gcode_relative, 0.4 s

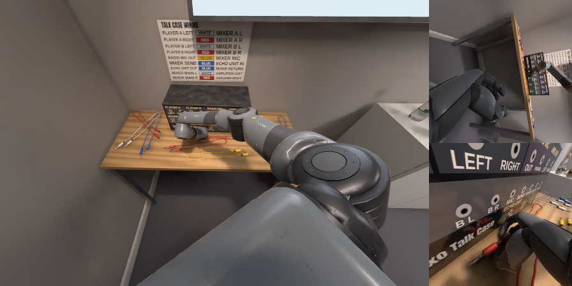R 663 -278 804, 39 -6 -92, -19 -98 -2, 12, tips 17 27 108, 26 66 109, 6 44 75, -13 40 67. L 85 146 786, 21 -96 19, -87 -9 49, 24, tips 16 -27 124, 25 -67 125, 6 -67 125, -14 -67 121. Base. Head -32 52. Camera 113 -40 1490, 52 -33 -79, -54 -84 0

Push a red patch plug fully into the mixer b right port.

T1 G91 G1 X0.2 Y-0.9 Z-2.5 A0.0 B0.0 C0.0 S11.9
T2 G91 G1 X0.0 Y0.0 Z0.0 A0.0 B0.0 C0.0 S23.9
